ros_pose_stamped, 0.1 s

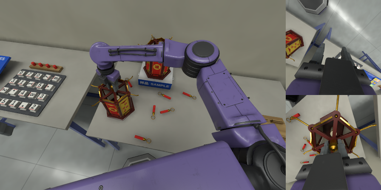R 506 47 220, -1 1 -100, 68 73 0, 29. L 329 419 323, 0 0 -100, 0 100 0, 56. Base. Head -14 57. Camera 117 -17 714, 52 -13 -84, -24 -97 0
right_pose: {position: {x: 0.5064, y: 0.0466, z: 0.2199}, orientation: {x: -0.364, y: -0.931, z: -0.001, w: 0.008}}
right_gripper: {position: 0.0293}
left_pose: {position: {x: 0.3294, y: 0.4195, z: 0.3234}, orientation: {x: 0.000, y: 1.000, z: -0.001, w: 0.002}}
left_gripper: {position: 0.0557}
base: {forward: 0.0000, left: 0.0000, turn_left: 0.000}
head: {pan: -0.240, tilt: 1.000}

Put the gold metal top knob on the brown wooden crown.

right_pose: {position: {x: 0.5064, y: 0.0466, z: 0.2178}, orientation: {x: -0.610, y: -0.792, z: -0.003, w: 0.007}}
right_gripper: {position: 0.0199}
left_pose: {position: {x: 0.3300, y: 0.4197, z: 0.3230}, orientation: {x: 0.000, y: 1.000, z: -0.001, w: 0.001}}
head: {pan: -0.238, tilt: 1.000}
